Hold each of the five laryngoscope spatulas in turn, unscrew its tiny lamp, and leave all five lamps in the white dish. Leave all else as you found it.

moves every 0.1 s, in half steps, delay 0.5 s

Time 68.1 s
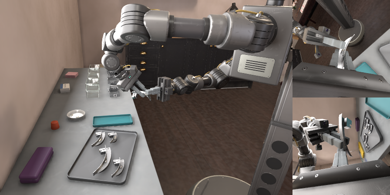C524 R505593474423492436499599489000e611601554 L504598480570571510446561442017e495516432

R540492537
R518496516
hold
hold
hold
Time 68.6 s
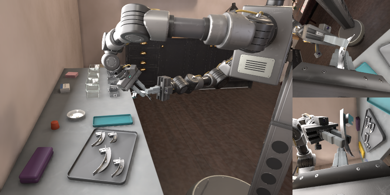C524 R506591473423493436499599489000e611601554 L504598480570571510447561442017e495516432

hold
R508498507 L492500504499508504500
R513498513498498499500 L482504504497520509500
R515500518498496499500 L466508506493534515500
R518498523496494499500 L457510509489544520500
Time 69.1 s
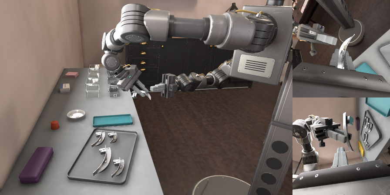C524 R511591477423493436499599489000e615602559 L504598480570571511447561442017e495516432

R518496523 L446510509490552524500
R515496518498496499500 L438512509490560528500
R508498507 L434512508493564527500
L432514507496566526500
L434516508497564522500
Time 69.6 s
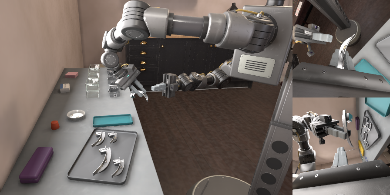C524 R513590480424492435500599489000e617603562 L500599481566575498434556450017e497512449

L435518506499564521500
L433520505503564518500
L431520504505568516500
R503500499 L433522505506566515500
L432522507507566511500
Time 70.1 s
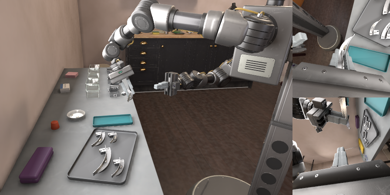C524 R516590483426492434501599487000e618603565 L484602483539586466408537489017e505514476

L430524506506566508500
L429526506506568506500e484512472
L429528504506568506500e480520460
L430528502505566504500e475526456
L429528504506568502500e479530451
